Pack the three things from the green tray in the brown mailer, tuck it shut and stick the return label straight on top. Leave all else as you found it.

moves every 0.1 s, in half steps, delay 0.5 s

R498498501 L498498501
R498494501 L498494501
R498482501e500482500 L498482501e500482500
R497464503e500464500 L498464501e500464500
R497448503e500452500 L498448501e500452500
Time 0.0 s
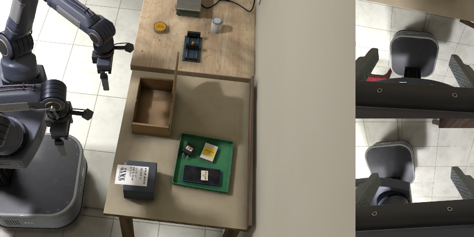C557 R426815428500600500500500400110e348758419 L450830504500600500500500400110e387760549

R497442503e502454499 L497442503e498454501
R498450501e502458499 L497450503e500456500
R498452501e502456499 L499454502e500456500
R498456501e502456499 L498458501e502456499
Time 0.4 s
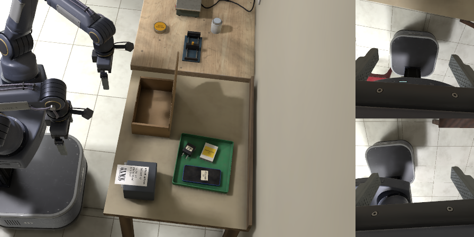C557 R426811428500600500500500400110e348755419 L450827503500600500500500400110e387757549

R498458501e502456499 L498458501e502456499
R498466501e500456500 L498466501e502456499
Re500470500 L499482502e502472499
hold
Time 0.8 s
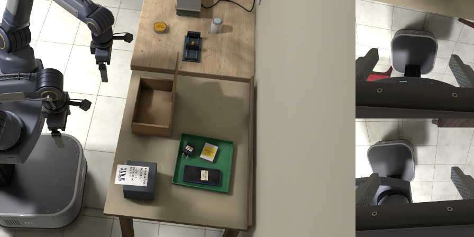C557 R426801428500600500500500400110e348745419 L450816504500600500500500400110e387747549

hold
L498496501
hold
hold
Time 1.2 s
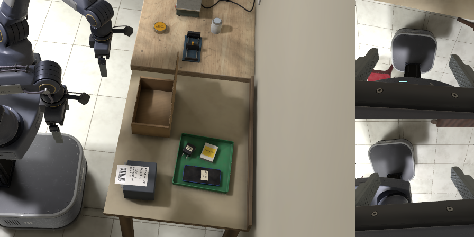C557 R426794428500600500500500400110e348737419 L450810504500600500500500400110e387739549

B507498500
B520495500
B535491500
B548488500
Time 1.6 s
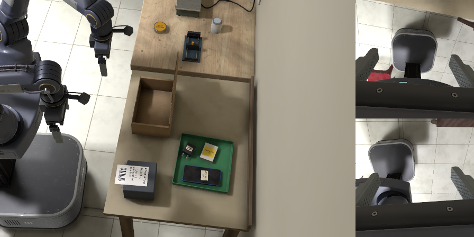C557 R426794428500600500500500400110e348737419 L450810504500600500500500400110e387739549

B557486500
B560485500
B557486500
B550488500
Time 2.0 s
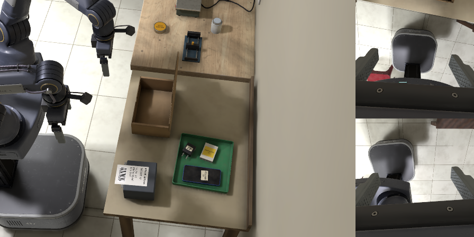C557 R432794426500600500500500400110e355737417 L456809502500600500500500400110e394739547

B541490499
B526493499
B512497500
hold
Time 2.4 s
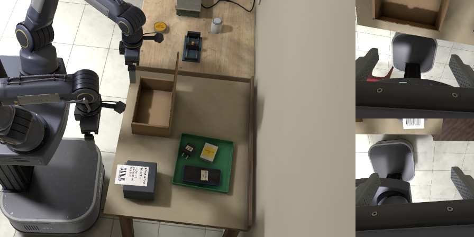C557 R457794420500600500500500400110e379737411 L481810496500600500500500400110e418739541

hold
hold
hold
hold
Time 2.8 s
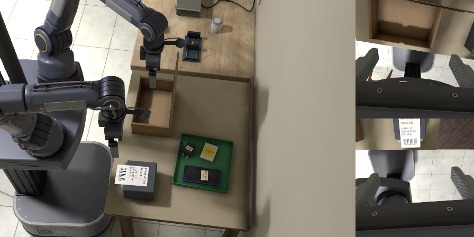C557 R469794416499600500500500400110e390737408 L493810492499600500500500400110e430739538

hold
hold
R522524507500502500464 L501506527487488514460
R549552512 L506512554474474527460
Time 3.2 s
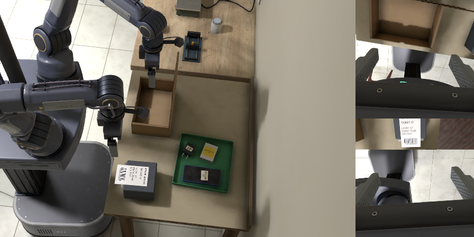C557 R468794417500600500500500400110e390737408 L492810493500600500500500400110e430739538

R567568518500504500500 L513518573468466535460
R564566516 L510516570468468535500
R560564515499504498500 L507512566468468535500
R557564514499504498500 L507510564468468535500
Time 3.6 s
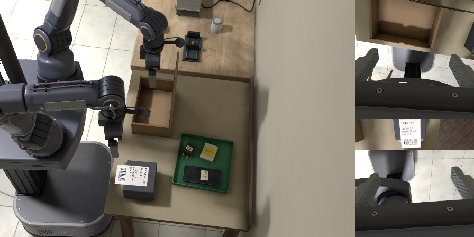C557 R469795417500600500499500400110e392737408 L492810494497600498502498400110e430740539

R560564515499504498500 L509512566468468535500
R562562515499504498500 L513512565468468535460
R562564515500504500500 L513512567468468535460
R561564513500504500500 L513510567468468535460
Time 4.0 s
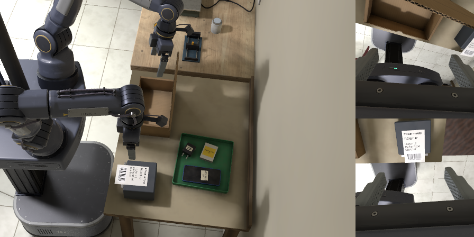C557 R483810420499600500497500400076e407739405 L495813508476593472528479406110e436743548

R561566513499504498500 L517510564468468535470
R562564515499504498500 L522510558468468535500
R562564515 L524508545468468535500
R559564513499502498500 L525506531468468535500
